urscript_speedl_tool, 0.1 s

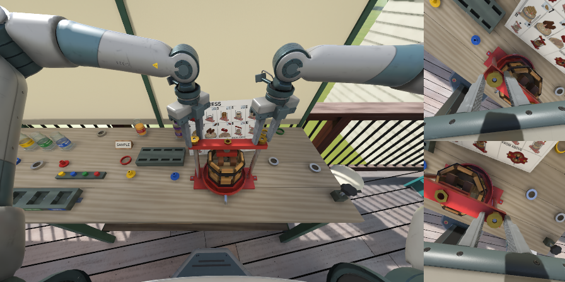R 184 373 366, 0 100 0, 96 0 28, 44. L -65 374 365, 0 100 0, 65 0 76, 44. Base. Head -1 46. Camera 664, 0 72 69, 100 0 0

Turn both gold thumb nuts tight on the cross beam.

speedl(in_tool([0.011, -0.001, -0.006, 0.00, 0.00, -0.38]), a=5) # right
rq_move(167) # right
speedl(in_tool([0.000, 0.000, 0.000, -0.01, -0.01, -0.41]), a=5) # left
rq_move(167) # left
set_base([0.000, 0.000, 0.00])
set_head([0.00, 0.00])
